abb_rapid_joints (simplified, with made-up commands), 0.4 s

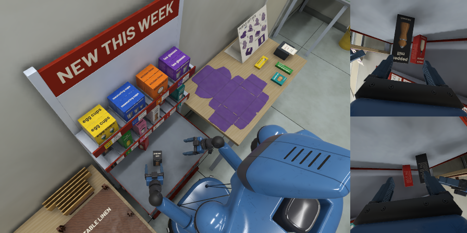R joints -1 -24 139 30 -71 -34, 413 -103 822, 64 48 -60, -60 80 0, 79. L joints 11 -15 127 50 -70 -54, 473 128 827, 67 -60 -43, 68 73 2, 79. Torso joints 538. Base. Camera 191 387 2160, 28 -40 -87, -74 -67 7
T_ROB_R: MoveAbsJ [-1.4,-23.7,138.7,29.8,-70.5,-34.2], v10, fine, tool0;
T_ROB_R: g_MoveTo 78.8;
T_ROB_L: MoveAbsJ [10.9,-15.4,126.9,50.0,-69.9,-53.6], v10, fine, tool0;
T_ROB_L: g_MoveTo 78.8;
Set_torso [537.8];
Set_base [0.0,0.0,0.0];

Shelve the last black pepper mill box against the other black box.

T_ROB_R: MoveAbsJ [7.8,-24.7,142.8,32.1,-79.0,-37.5], v150, fine, tool0;
T_ROB_L: MoveAbsJ [8.2,-17.8,123.3,51.7,-66.4,-57.6], v150, fine, tool0;
Set_base [0.0,-0.1,0.0];
